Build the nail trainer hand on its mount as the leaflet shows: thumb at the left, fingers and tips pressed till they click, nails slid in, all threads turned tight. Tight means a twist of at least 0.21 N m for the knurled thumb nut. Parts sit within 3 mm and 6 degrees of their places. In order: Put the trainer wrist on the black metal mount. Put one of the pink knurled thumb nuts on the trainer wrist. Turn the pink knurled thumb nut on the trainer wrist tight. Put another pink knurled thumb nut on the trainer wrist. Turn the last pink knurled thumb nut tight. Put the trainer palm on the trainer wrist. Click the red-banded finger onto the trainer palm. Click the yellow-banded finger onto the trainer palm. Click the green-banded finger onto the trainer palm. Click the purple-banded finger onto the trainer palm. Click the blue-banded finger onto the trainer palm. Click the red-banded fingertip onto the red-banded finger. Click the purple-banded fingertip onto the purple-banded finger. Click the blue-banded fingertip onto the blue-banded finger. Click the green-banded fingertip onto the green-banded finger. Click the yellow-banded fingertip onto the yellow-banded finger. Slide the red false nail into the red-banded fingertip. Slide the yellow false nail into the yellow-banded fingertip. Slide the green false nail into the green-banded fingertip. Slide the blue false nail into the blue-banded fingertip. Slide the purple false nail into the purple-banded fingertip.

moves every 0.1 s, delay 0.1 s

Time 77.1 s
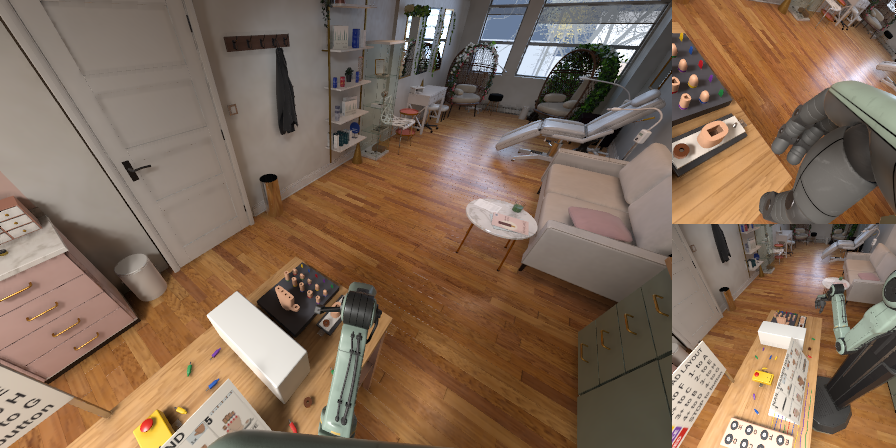C539 R516676354500600500523500597042t519525649i531587650m508587650r486548580e493665254 E414540

B442499519
B440499520
R500500500 B440499520
B441499520
B443499519
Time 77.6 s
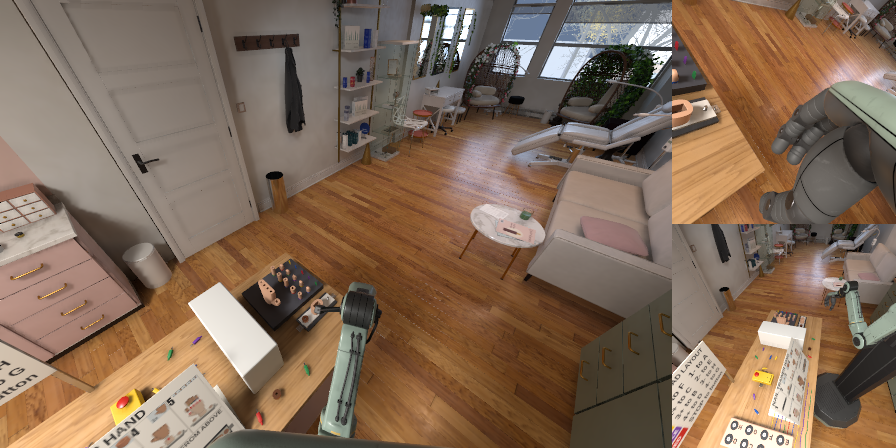C539 R516676354500600500523500597042t519525649i531587650m508587650r486548580e492665254 E414540

B447499517
B453499515
B459499513
B466499511
B474500508
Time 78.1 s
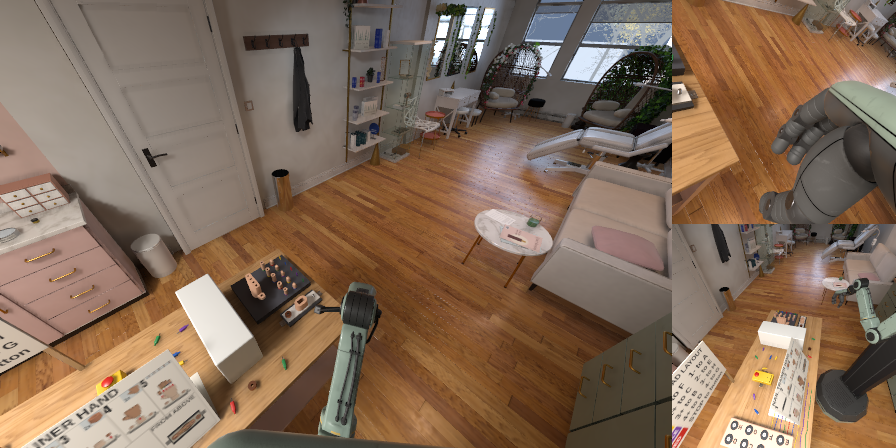C539 R516676354500600500523500597042t519525649i531587650m508587650r486548580e493665254 E414540

B482500504
hold
B501500505
B509500513
B517500524
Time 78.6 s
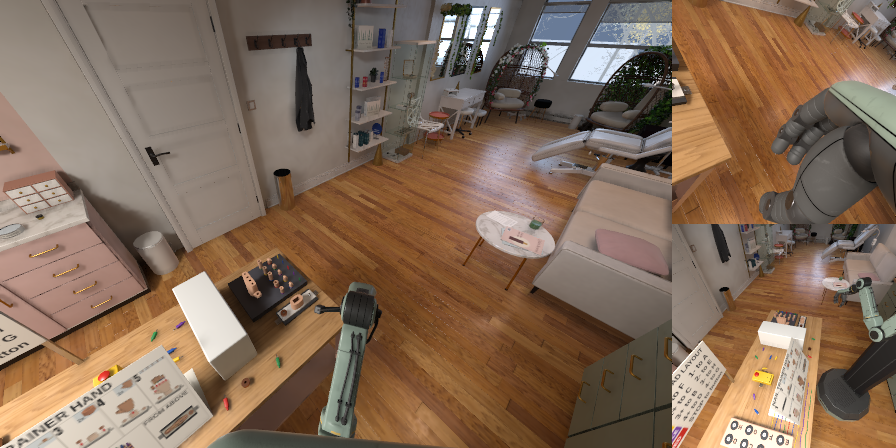C539 R515676354500600500523500597042t519525649i531587650m508587650r486548580e495665254 E414540

B524501535
B531501545
R497500499 B536502551
B540502556
B543502559
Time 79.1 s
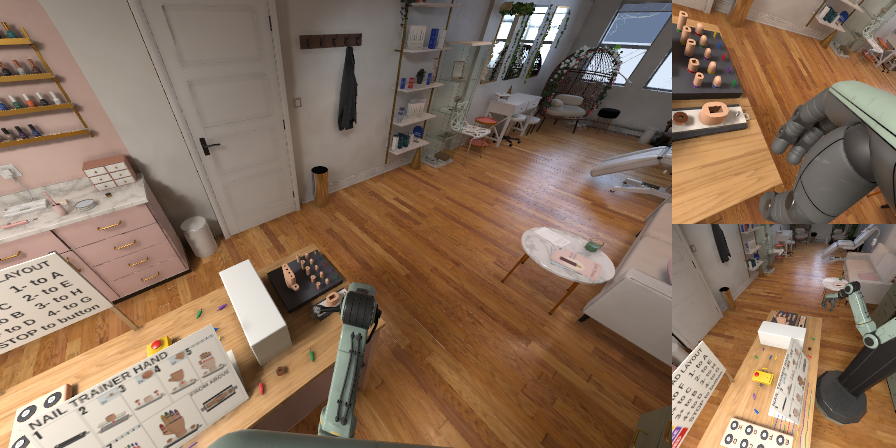C539 R515676354500600500523500597042t519525649i531587650m508587650r486548580e497665253 E414540

B544502561
B543502561
B542502558
B538502554
B533502547
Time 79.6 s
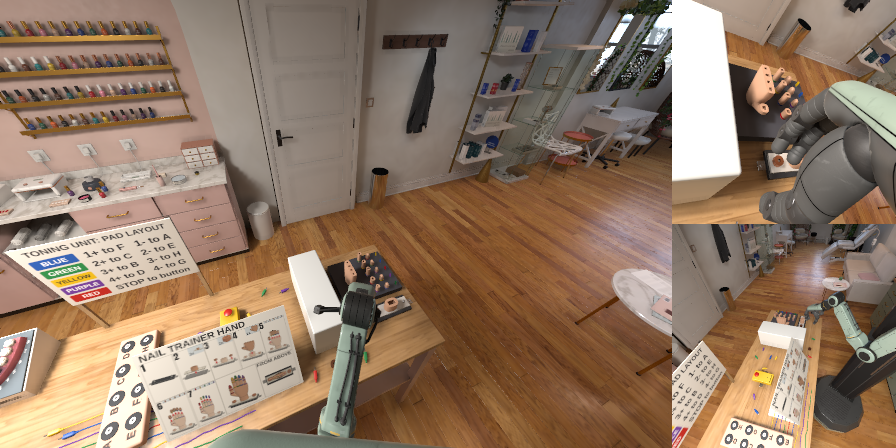C539 R516676354500600500523500597042t519525649i531587650m508587650r486548580e498665253 E414540

B527501537
R503500500 B521501527
B513501518
R503500500
hold
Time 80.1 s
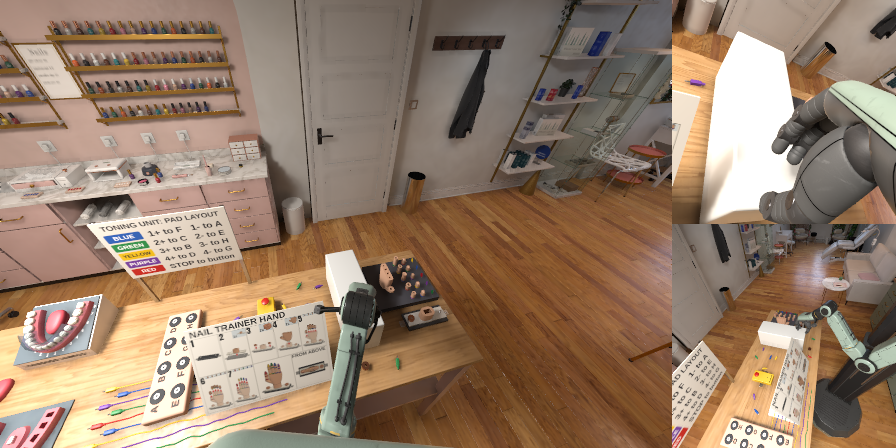C539 R516676354500600500523500597042t519525649i531587650m508587650r486548580e496665254 E414540

hold
hold
hold
hold
R503499499 B500500500
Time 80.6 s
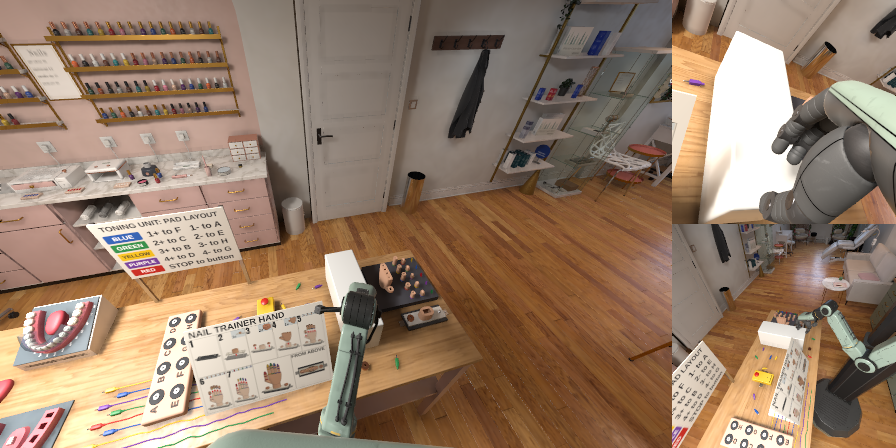C539 R516676354500600500523500597042t519525649i531587650m508587650r486548580e495665253 E414540

R506500496500501500500
R503508487500504500500
R496517477500508500500
R488522468501511499500
R484524463501513498500
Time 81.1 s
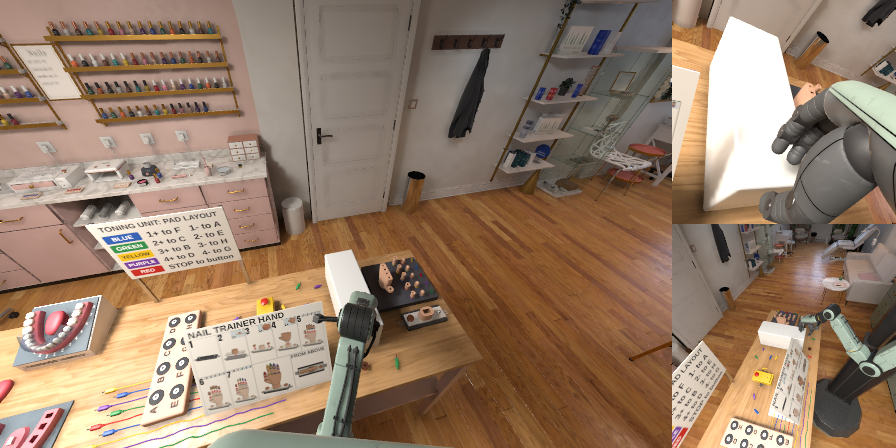C539 R516681346500600500531500595042t519525649i531587650m508587650r486548580e493667246 E414540

R489528466501513499500
R498532474500512499500
R509538484500512500500
R517543493500512501500
R521544500499512501500
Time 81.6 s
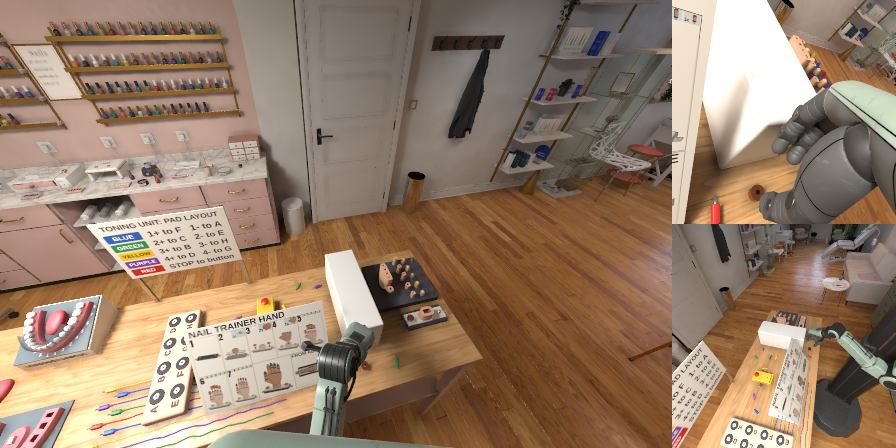C539 R515699333501600501553498585042t519525649i531587650m508587650r486548580e488668224 E414540

R523543505499513501500
R523542507500512500500
R520540508500510500500
R513534506500506500500
R506526503501503499500
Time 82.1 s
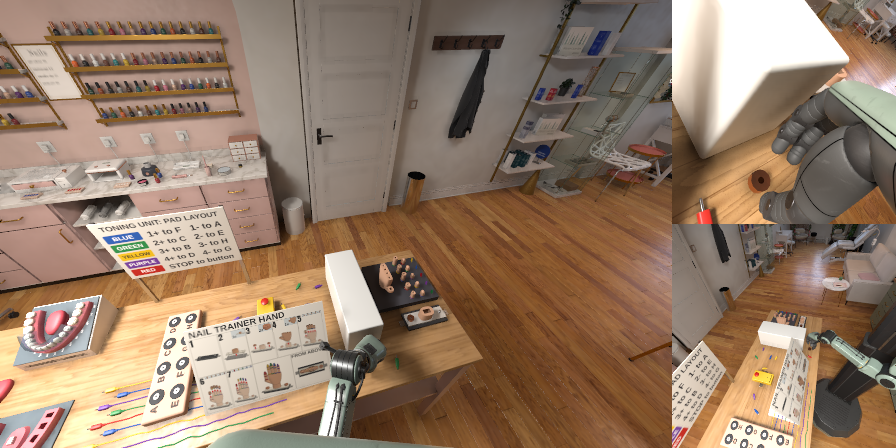C539 R526722335499600499570501572042t519525649i531587650m508587650r486548580e488668226 E414540

R502514501
hold
hold
hold
hold
R501502502
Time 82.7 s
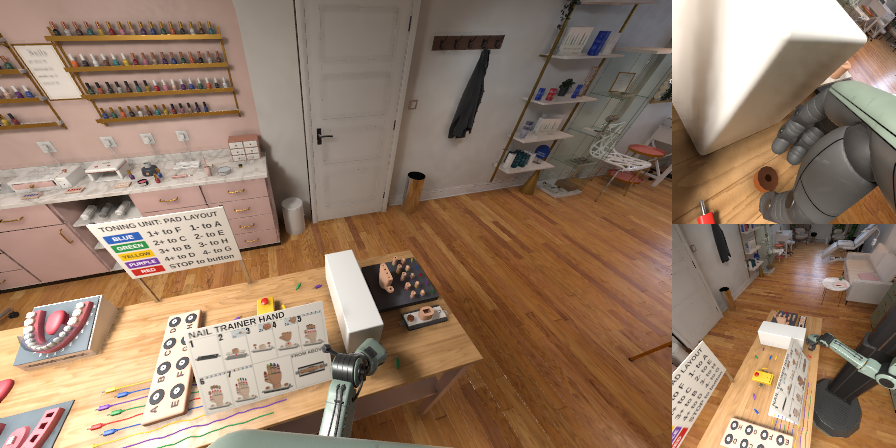C539 R527727336500600500571500571042t519525649i531587650m508587650r486548580e488668227 E414540

R501505503500501501500
R500509502
R500511501
R500511500
R500511500
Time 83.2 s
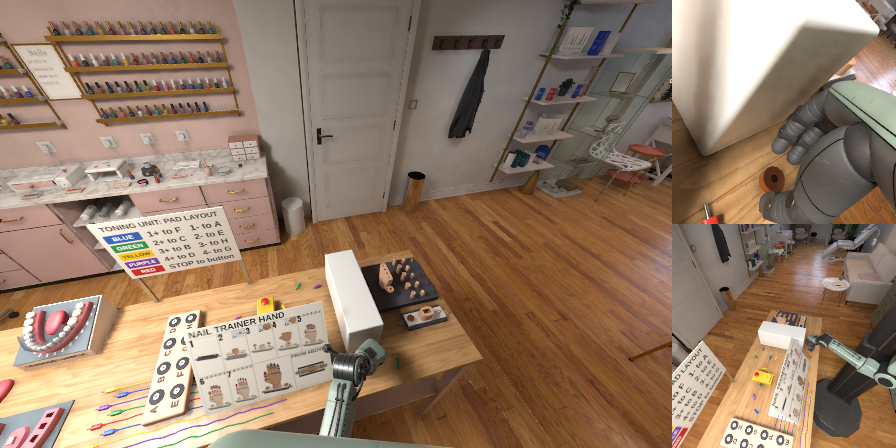C539 R527731337499600500571500570042t519525649i531587650m508587650r486548580e488668229 E414540

R500507500
hold
hold
R499499499500499499500
Rt501503500i500496500m500498500
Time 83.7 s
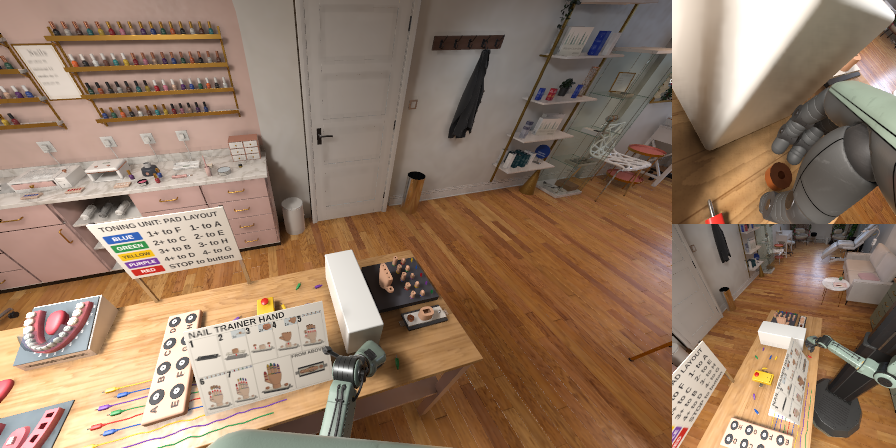C539 R527734336500600500571500570042t519525649i531587650m508587650r486548580e489668229 E414540

Rt501506500i500493500m500494500
Ri500493500
Rt500504500i500493499m500494499
Rt500504500i500493499m500494499
Ri500494500m500495500
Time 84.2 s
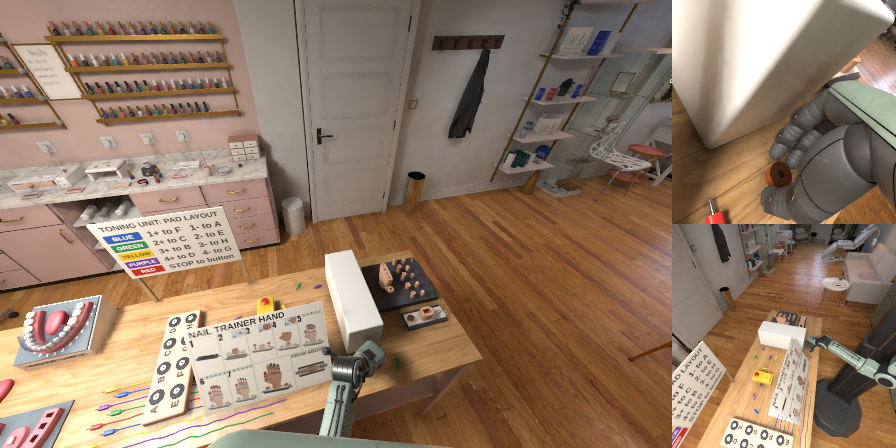C539 R527734336500600500571500571028t520531649i531577650m508579650r486548580e488668228 E414540

Rt500504500i500496500m500496500
Rt500504500i500495500m500496500
Rt499500500i499499500m500495500
Rt500503499i499498499m500499499
R500500500t501510497i499496498m500498498r500500498
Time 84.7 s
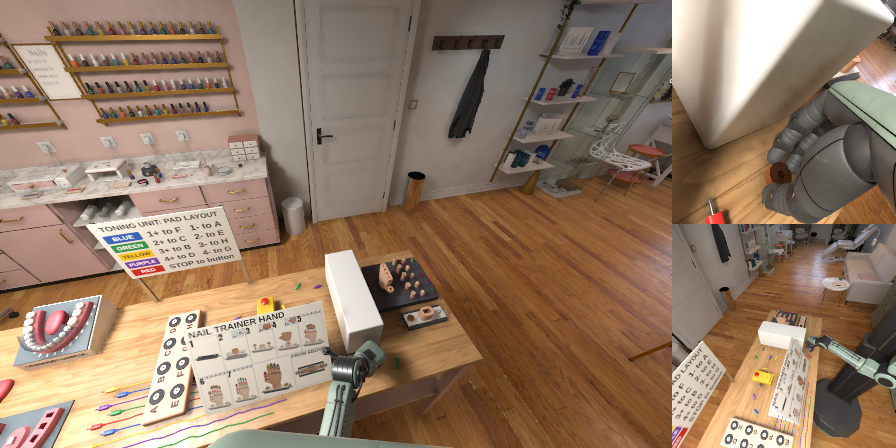C539 R527734336500600500571500571021t519533649i531572650m508574650r486548580e488668228 E414540

Rt501515496i499494498m500496498r500500496
R500497500m500495498
R500485499500499500500i499493498m500494498r500500496
R499472498500496500500r500500497
R496460495500490500500t502513497r500500497
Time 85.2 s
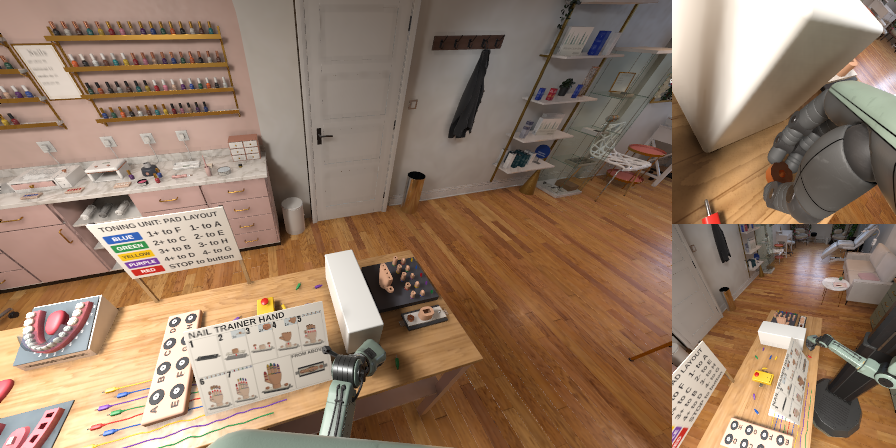C539 R527729336500600500570500572018t519536648i531572650m508575650r486549575e488668228 E414540

R492453491499485500500t502514496m500493497r500501497
R487451489499482500500r500501497
R482452489500481500500r500501497
R477454490500481501500r500501497
R472457490499481501500
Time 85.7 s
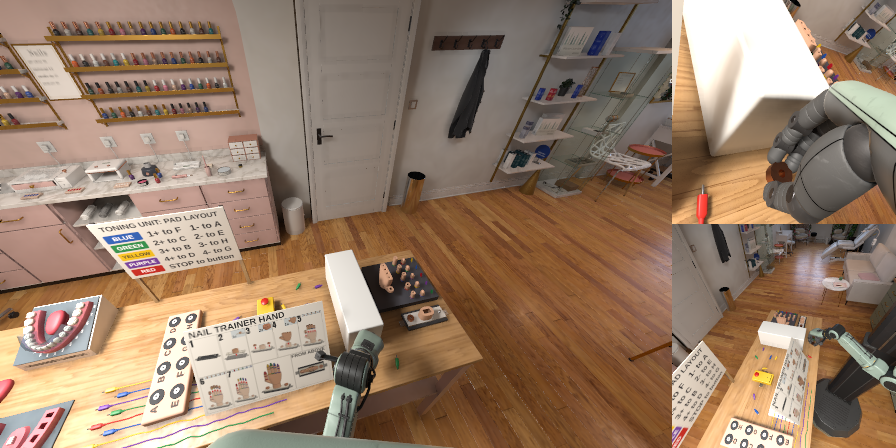C539 R520704331501600501545499589018t520536648i531572650m509574649r486550570e486667222 E414540

R467460492499481501500
R462463495499481501500r500501499
R459467498499481501500
R457470500499481501500
R455473501499481501500
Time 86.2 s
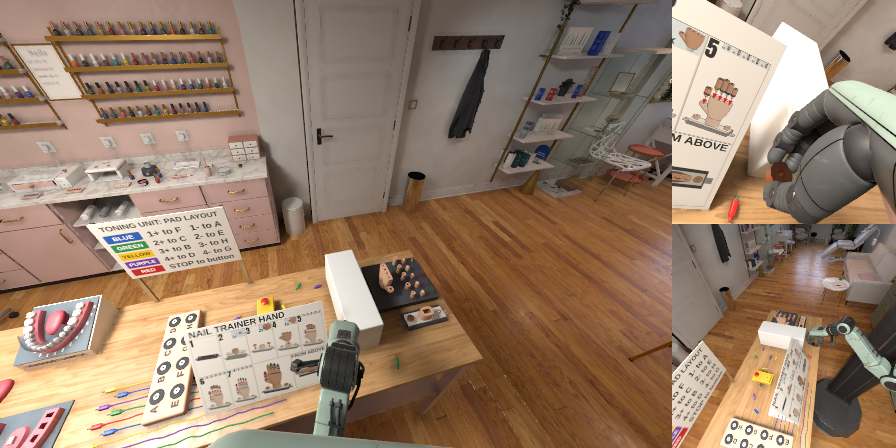C539 R501683328501600500511499599018t520536648i531572650m509574649r486551568e487667222 E414540

R453475502500481501500
R452478503500481501500
R451479503499481501500
R451480502499481501500
R451481500499481501500
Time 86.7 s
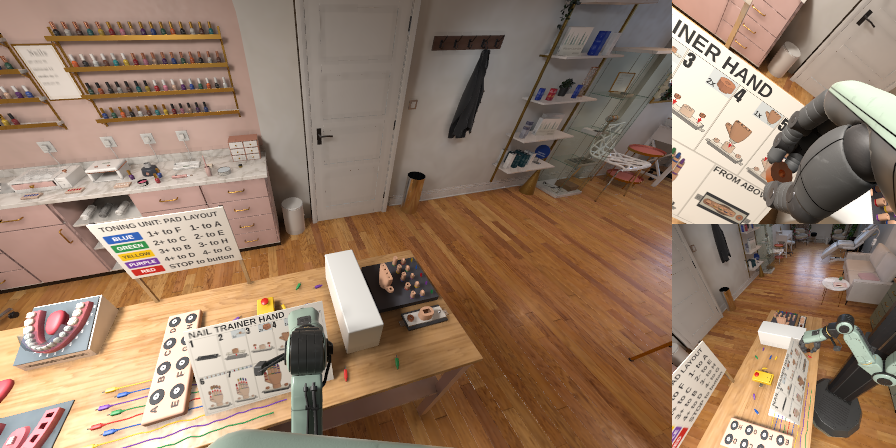C539 R475670328502600500475500597018t520536648i531572650m509574649r486551568e489668233 E414540

R450481497499481502500
R451482494500482502500
R456485488500483501500
R463490484499486501500
R476501486499491501500
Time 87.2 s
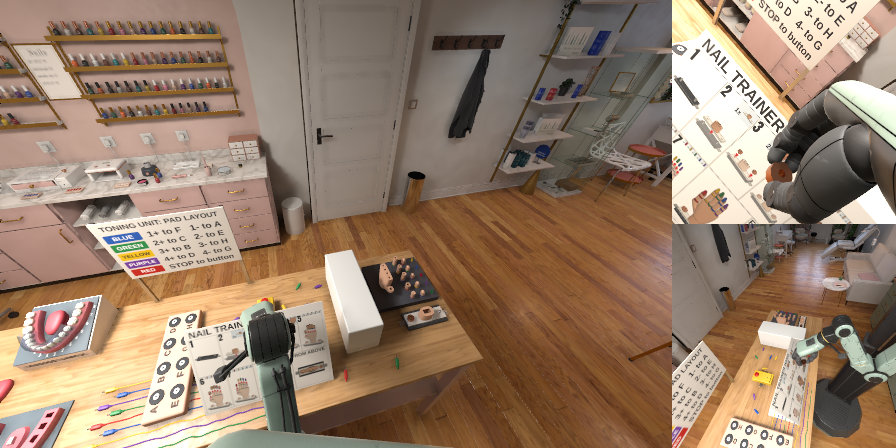C539 R450661324501600501445500583018t520536648i531572650m509574649r486551568e486667244 E414540

R487509491500495501500
R495507495
hold
hold
Rt503514497m499492497
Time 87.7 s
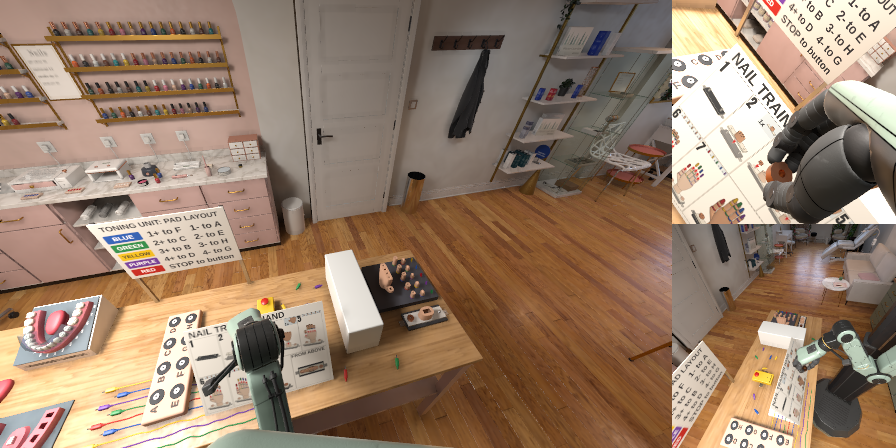C539 R444663320501600501439500580018t520536648i531572650m509574649r486551568e485667242 E414540

B500500501
R500500500 B500500508
B500500521
B500500535
R499500499 B500500546
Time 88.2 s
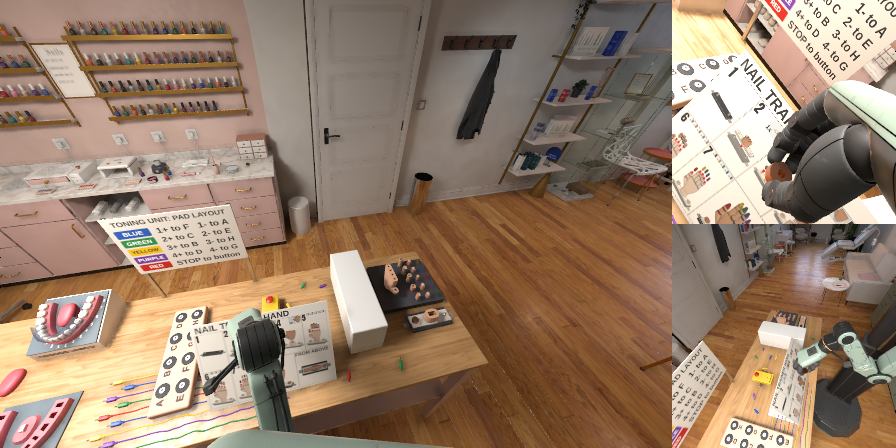C539 R444663321500600500440500580018t521536649i531572650m508574649r486551568e486667242 E414540

B500500552
B500500553
B500500550
B500500541
B500500529
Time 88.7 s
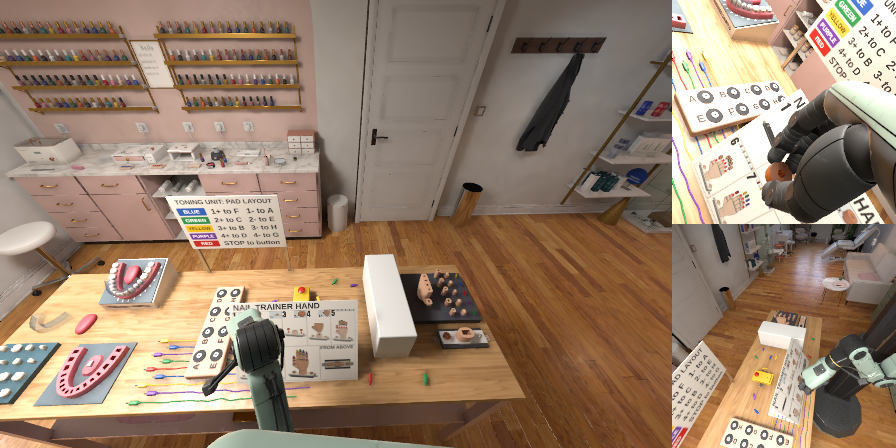C539 R444663320500600501440500580018t521536649i531572650m508574649r486551568e486667242 E414540

B500500514
R501500501 B498500503
Rt500514496m500494497 B493500499
B486500499
B479500500
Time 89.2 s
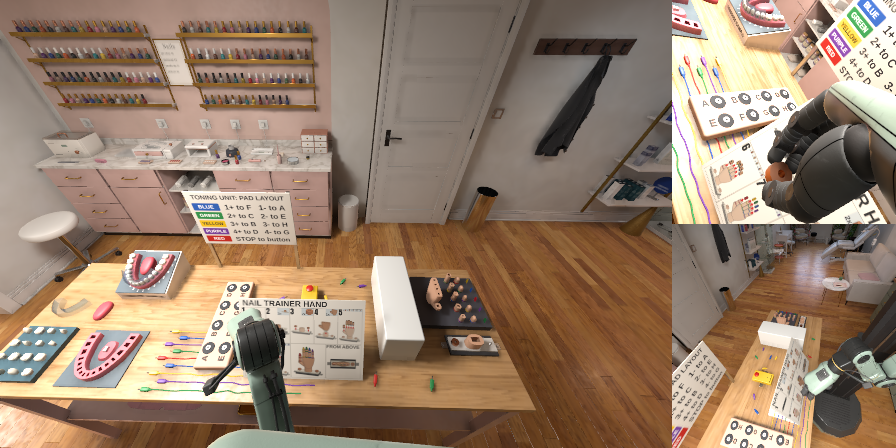C539 R445664321501600501440500580018t520536649i531572650m508574649r486551568e486667242 E414540

B473500500
B468500500
B462500500
B457500500
B452500500
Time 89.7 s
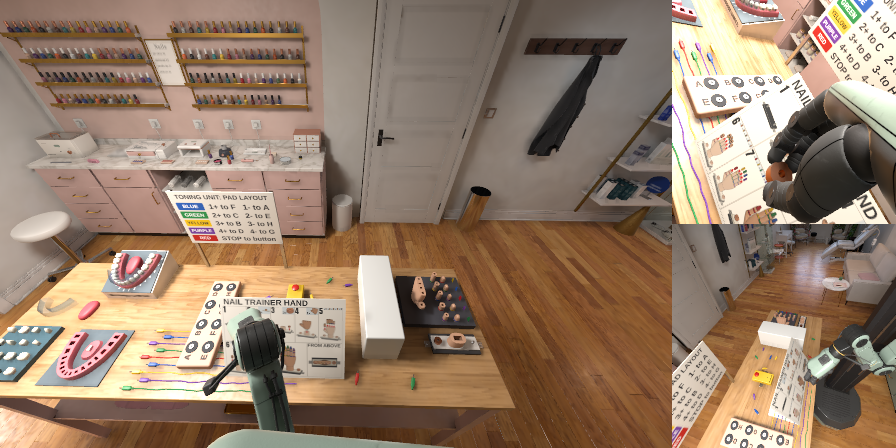C539 R445664321501600501440500580018t520536649i531572650m508574649r486551568e484667242 E414540

B448500500
B444500500
B442500500
B440500500
B438500500
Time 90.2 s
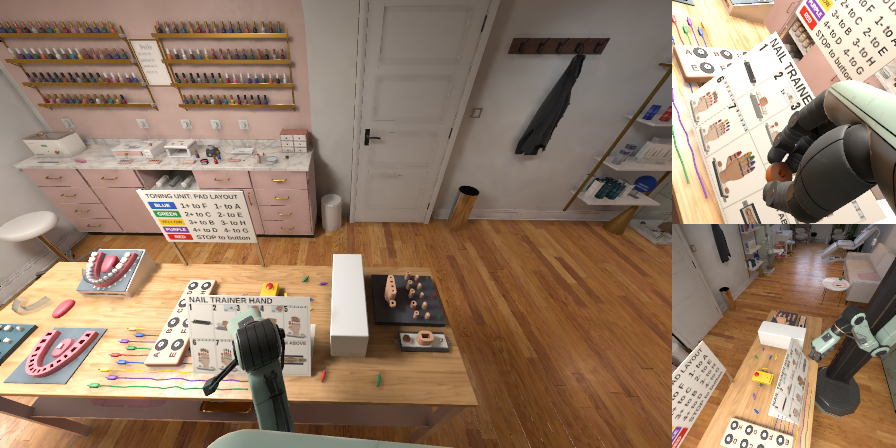C539 R444664321500600501440500580018t520536649i531572650m508574649r486551568e482667242 E414540

B436500500
B436500500
B437500500
B438500500
B440500500
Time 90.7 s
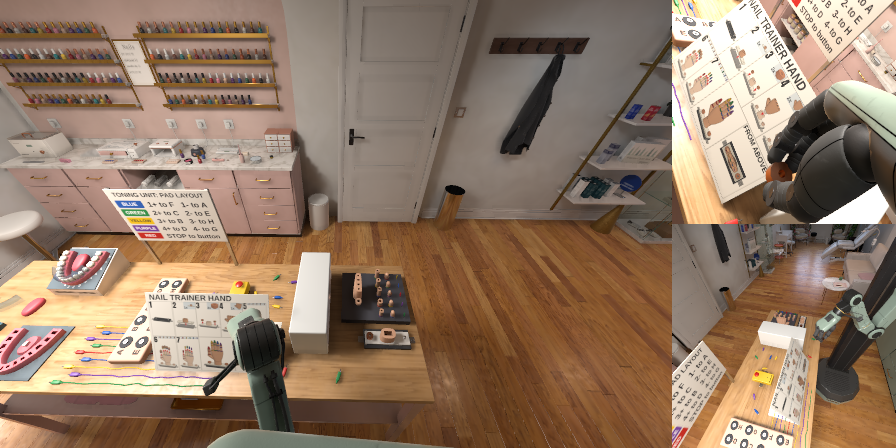C539 R444663321500600501440500580018t520536649i531572650m508574649r486551568e482667242 E414540

B442500500
B445500500
B449500500
B454500500
B458500500
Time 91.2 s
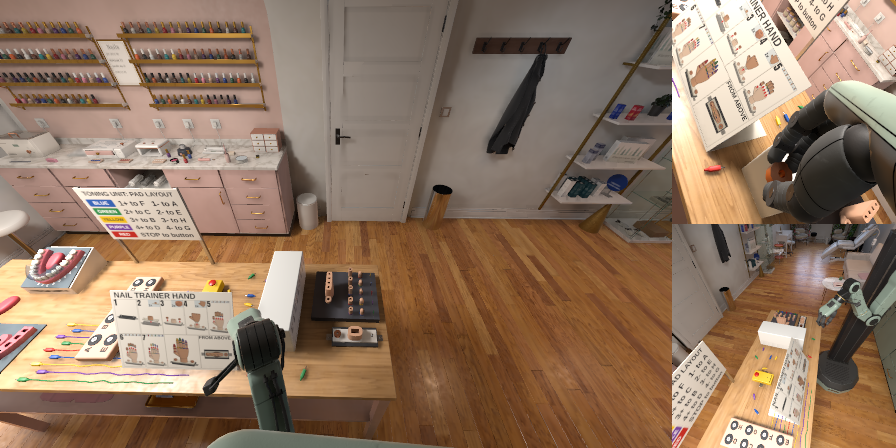C539 R444663321500600501440500580018t520536649i531572650m508574649r486551568e482667242 E414540

B463500500
B469500500
B475500500
B481500500
B488500500
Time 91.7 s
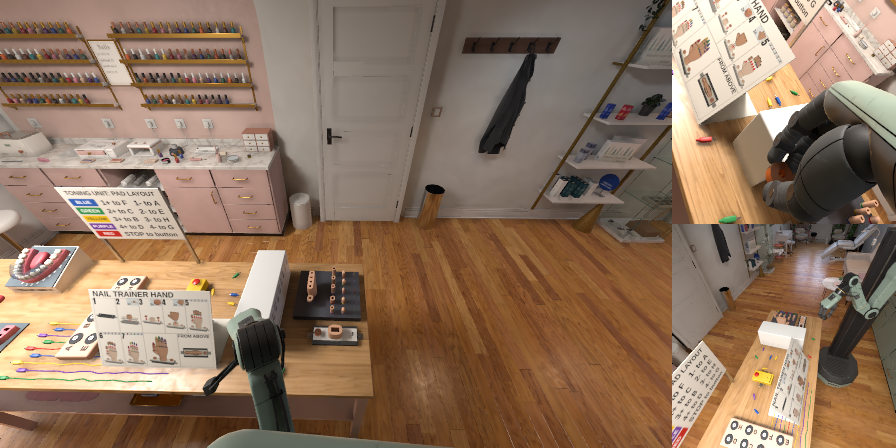C539 R444663321500600501440500580018t520536649i531572650m508574649r486551568e484667242 E414540

B494500500
B499500498
B500500494
B500500488
Rt502514496 B500500483
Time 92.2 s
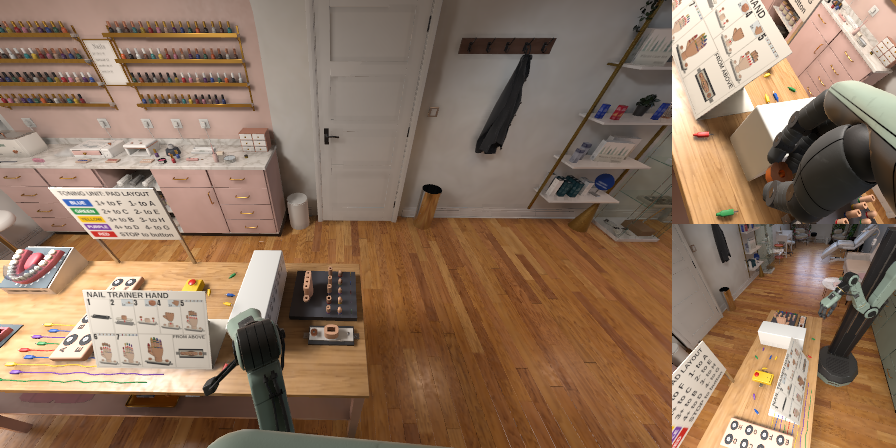C539 R445664321501600501440500580018t520536649i531572650m508574649r486551568e486667242 E414540

B501500477
B500500472
B500500467
B500500462
B500500458
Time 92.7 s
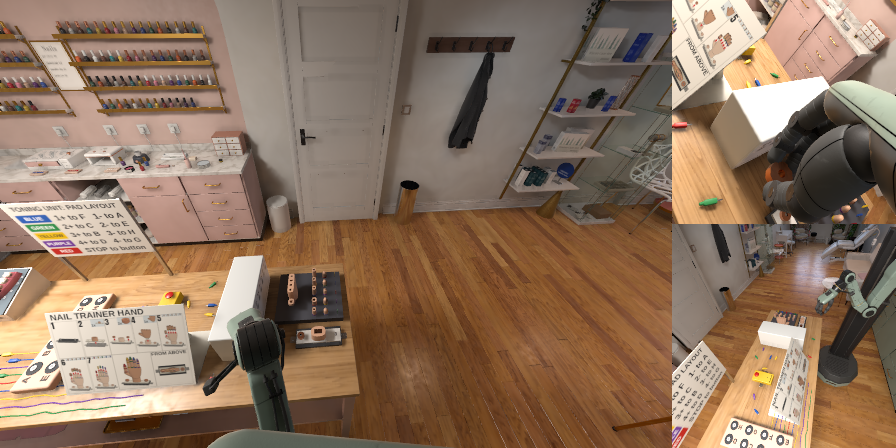C539 R445664321500600501440500580018t520536648i531572650m508574649r486551568e486667242 E414540

B500500454
R501500500 B500500449
B500500446
B500500443
B500500440
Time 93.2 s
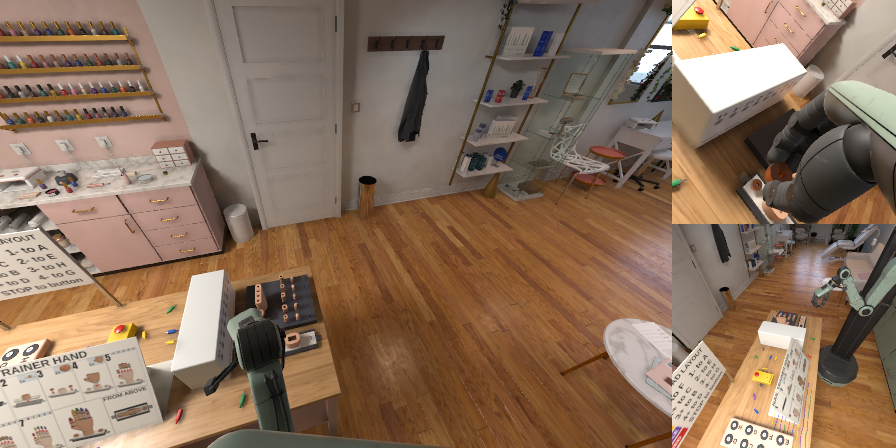C539 R445664321500600501440500580018t520536648i531572650m508574649r486551568e486667241 E414540

B500500437
B500500435
B500500433
R500499500 B500500433
B500500432
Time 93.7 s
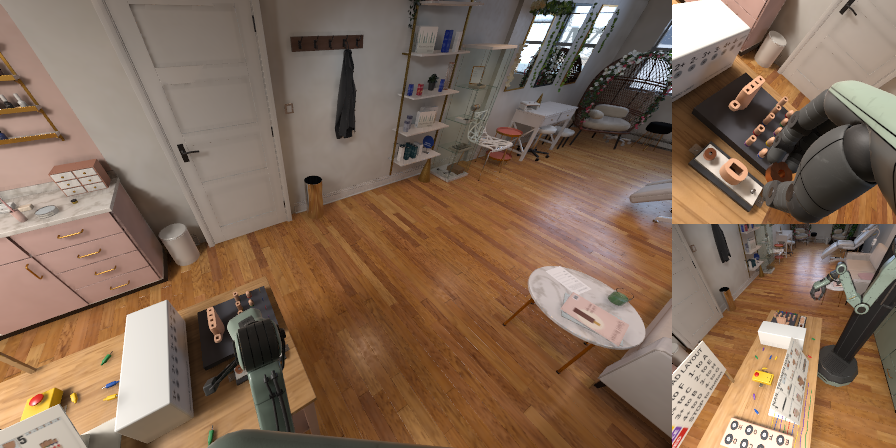C539 R445664321500600500440500580018t520536648i531572650m508574649r486551568e485667241 E414540

B500500431
R501500500 B500500431
B500500432
R500500500 B500500432
B500500434
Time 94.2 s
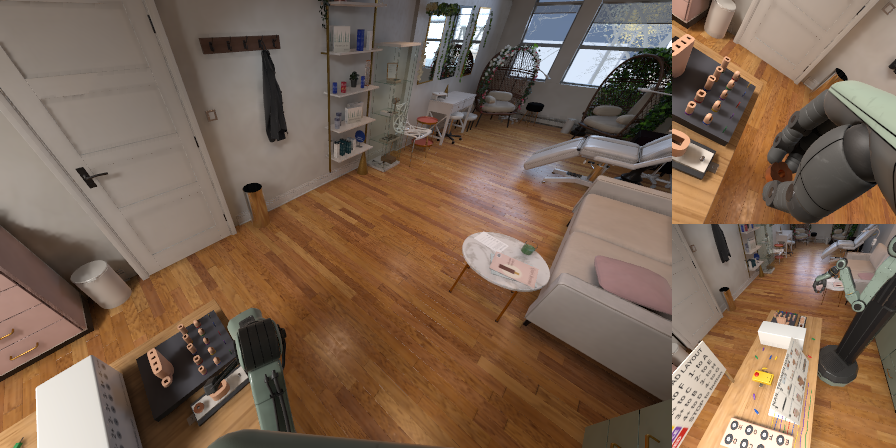C539 R445664321500600500440500580018t520536648i531572650m508574649r486551568e485667241 E414540

B500500436
B500500438
B500500441
B500500444
B500500447
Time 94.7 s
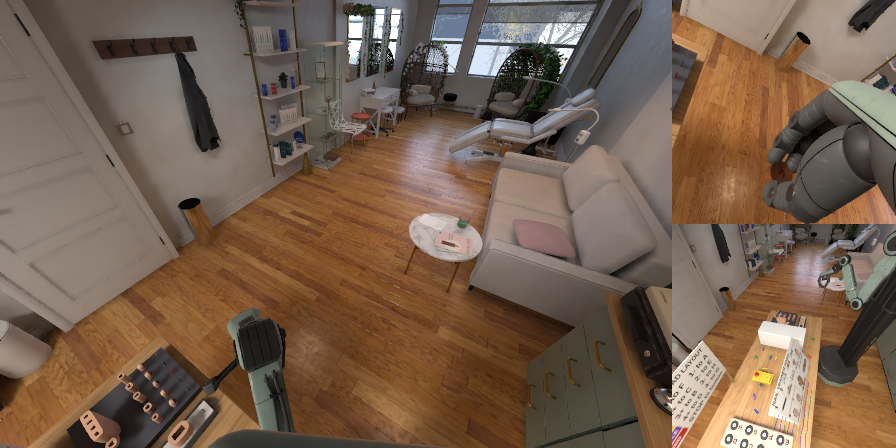C539 R445664321500600500440500580018t520536648i531572650m508574649r486551568e485667241 E414540

B500500451
B500500455
B500500460
B500500464
B500500469
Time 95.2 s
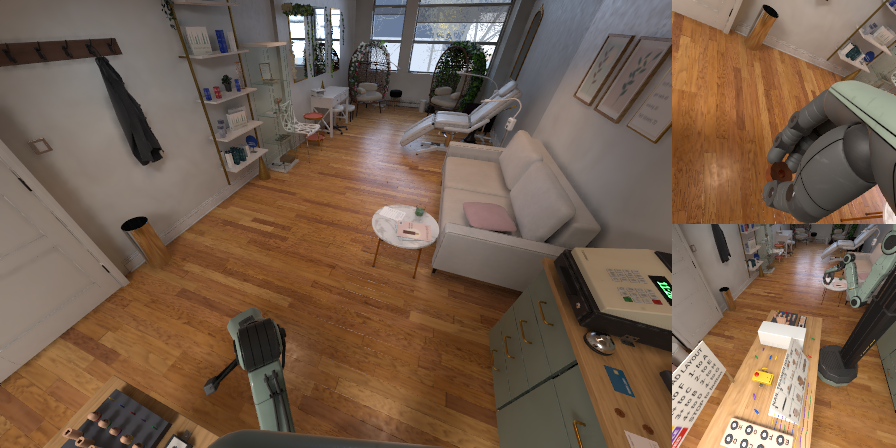C539 R445664321500600500440500580018t520536648i531572650m508574649r486551568e485667242 E414540

B500500474
R499500499 B500500479
B500500485
B500500490
hold
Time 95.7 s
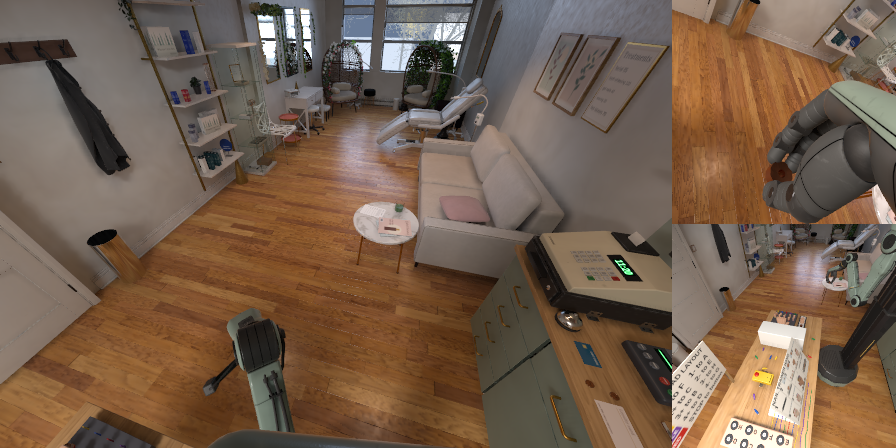C539 R445664321500600500440500580018t520536648i531572650m508574649r486551568e486667242 E414540

hold
hold
R500501500 B500500500
R500507500e500507500
R500515500e500516501
R500521500e500521499
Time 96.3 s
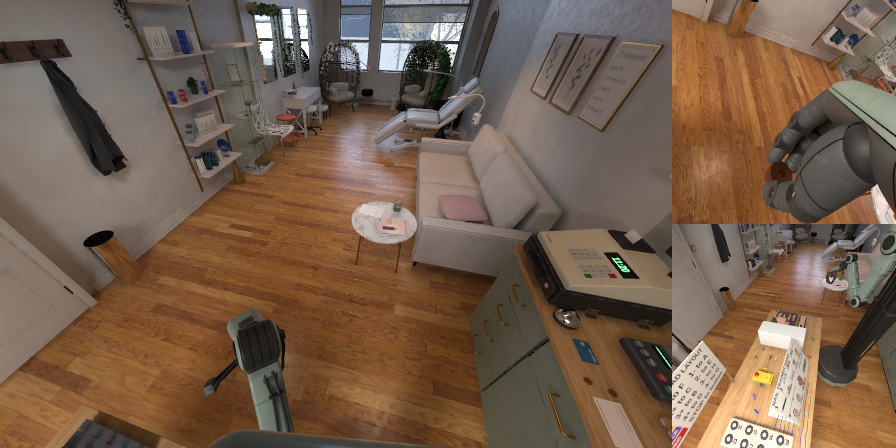C539 R445664321500600501440500580018t520536648i531572650m508574649r486551568e486666242 E414540

R500525500e501521496
R500524500e501521497
R500520499e500521499
R500519499e500520500
R500517500e499520503
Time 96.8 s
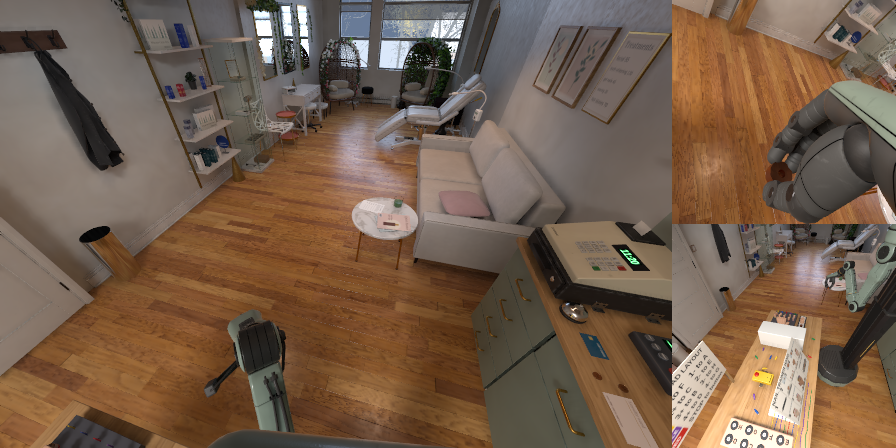C539 R445665321500600501440500580018t520536648i531572650m508574649r486551568e486666240 E414540

R500510500e498515506
R500502500
hold
hold
hold
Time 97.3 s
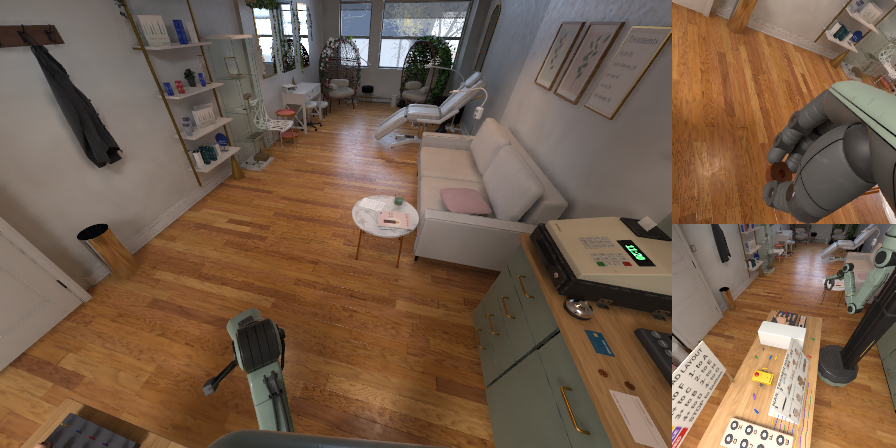C539 R445663321500600501440500580018t520536648i531572650m508574649r486551568e486667242 E414540

hold
E508502
E529506
E558511
E589516
E617522
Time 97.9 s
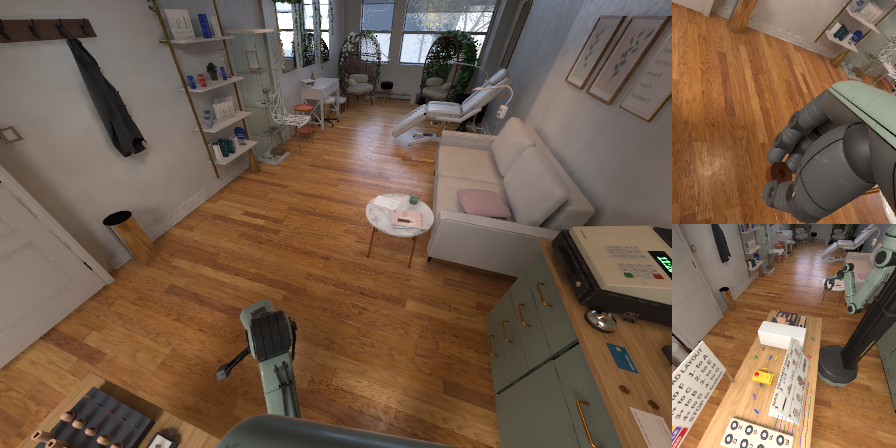C540 R454663326500600500448500586018t520536648i531572650m508574649r486551568e487667244 E420541

E638526
E651528
E653528
E646527
E629524
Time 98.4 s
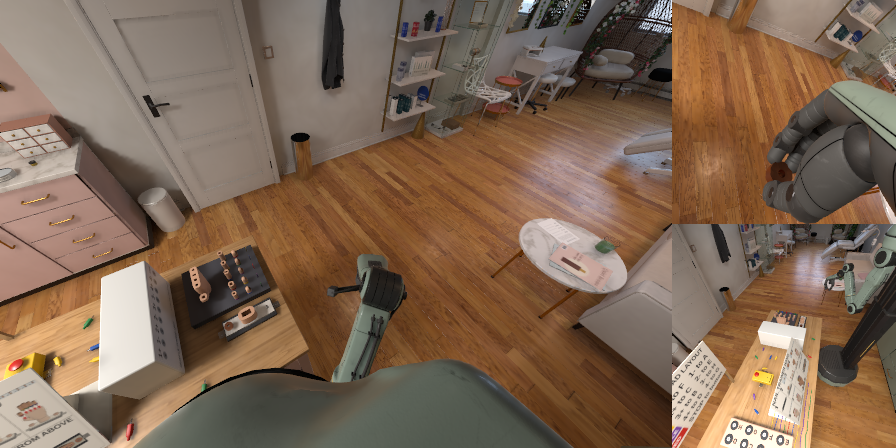C548 R531661335501600500519500598018t520536648i531572650m508574649r486551568e499664252 E462549

E604519
E572513
hold
hold
hold
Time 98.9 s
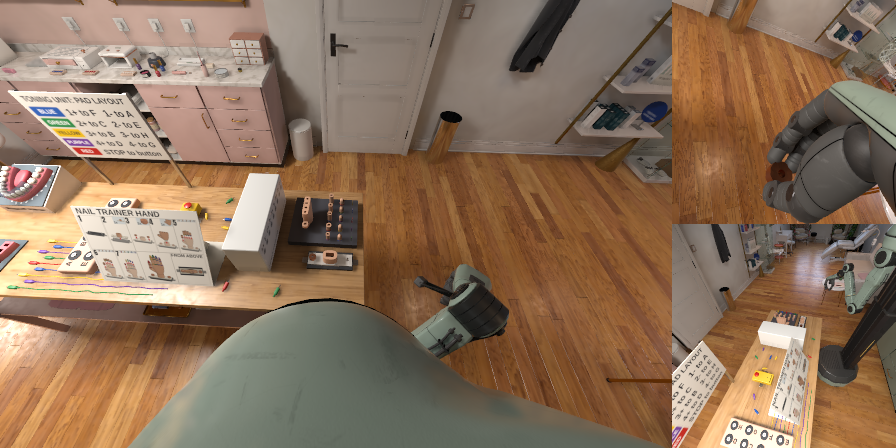C554 R579659308501600500567500574018t520536648i531572650m508574649r486551568e510663252 E493555

hold
hold
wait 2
R497497503500499500500
R492495506500497500500
R486501512500493500500
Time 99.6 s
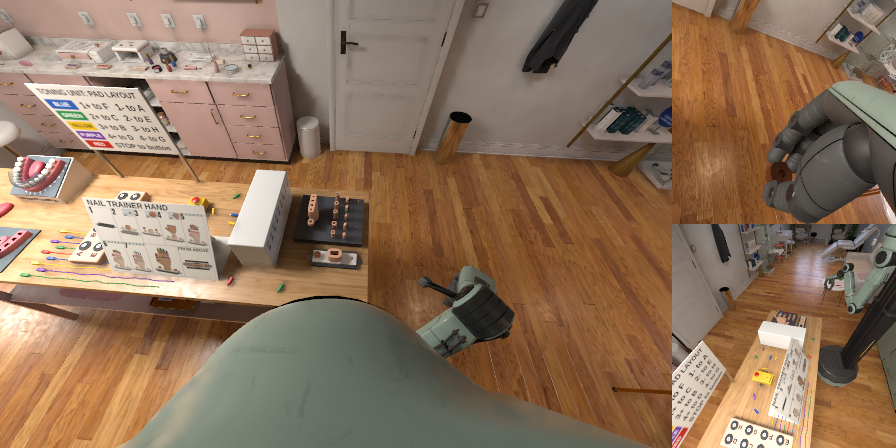C554 R579658307501600500567500574018t520536648i531572650m508574649r486551568e510663252 E494555

R481509517500489500500
R478514519500485500500
R476517520500483501500
R476517521501483501500
R476516522501482500500
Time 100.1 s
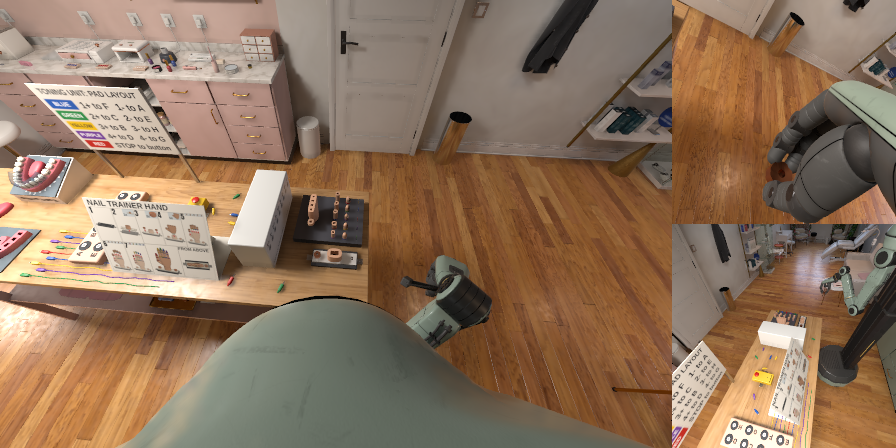C554 R568664317501600499547501588018t520536648i531572650m508574649r486551568e506663251 E494555

R475516522501482500500
R475515522501482501500
R475514523501482501500
R474513523501482501500
R474513523501482500500
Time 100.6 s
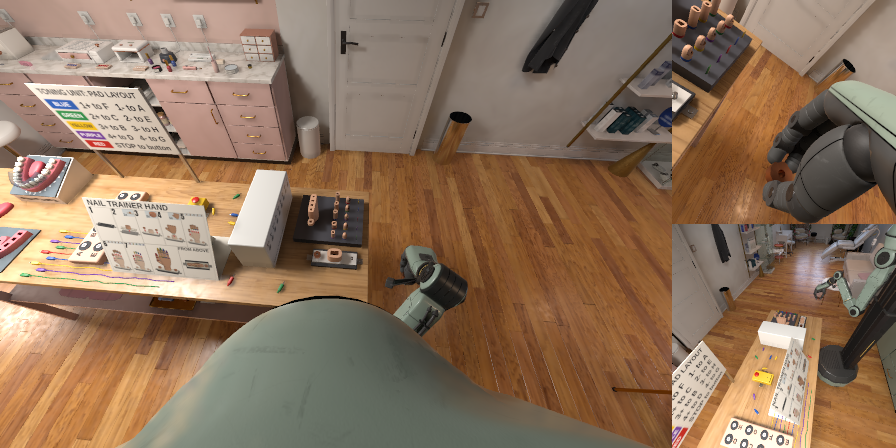C554 R554673329500600500514500599018t520536648i531572650m508574649r486551568e503663249 E494555

R474512523501482500500
R474511524500482501500
R474510524500482501500
R474510524501482501500
R474509524501482501500
